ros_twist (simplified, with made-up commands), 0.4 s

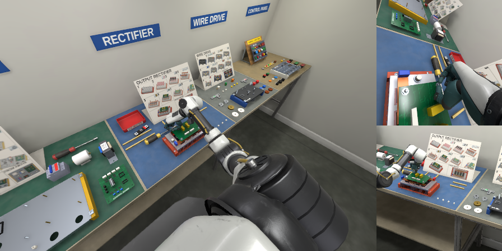R 510 -308 81, 5 7 -100, 60 79 9, 0, tips 17 35 106, 19 55 109, 6 44 69, -10 41 61, -21 40 55. Base. Head -39 48. Camera 54 -55 698, 52 -42 -75, -63 -77 0

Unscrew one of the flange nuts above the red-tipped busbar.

twist: {linear: {x: 0.000, y: 0.000, z: 0.000}, angular: {x: 0.00, y: 0.00, z: 0.00}}
gripper: {position: 0.006}
thumb: {thumb_x: -0.003, thumb_y: -0.020, thumb_z: 0.006}
index: {index_x: -0.003, index_y: 0.022, index_z: 0.007}
middle: {middle_x: 0.000, middle_y: 0.000, middle_z: 0.000}
ring: {ring_x: 0.000, ring_y: 0.000, ring_z: -0.004}
little: {little_x: 0.000, little_y: 0.000, little_z: 0.000}
cmd_vel: {linear: {x: 0.000, y: 0.000}, angular: {z: 0.000}}
head: {pan: 0.00, tilt: 0.00}
